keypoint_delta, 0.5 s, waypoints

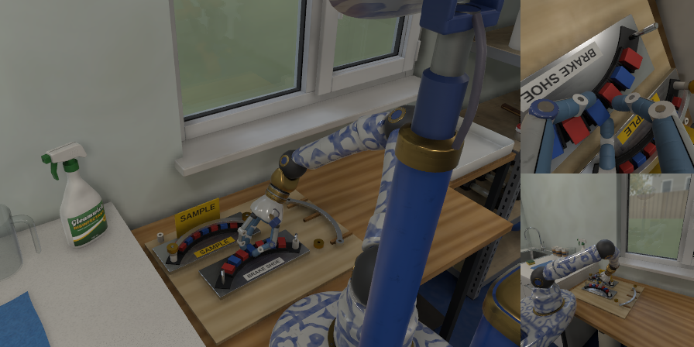R -22 843 925, -45 83 -33, -84 -27 47, 26, tips 0 -24 147, 13 7 144, -21 12 146. Base. Camera 905, 1 55 83, 100 -1 0

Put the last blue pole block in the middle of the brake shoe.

R501500501505501496493497503t500496500i503502500m497502500 B500500500
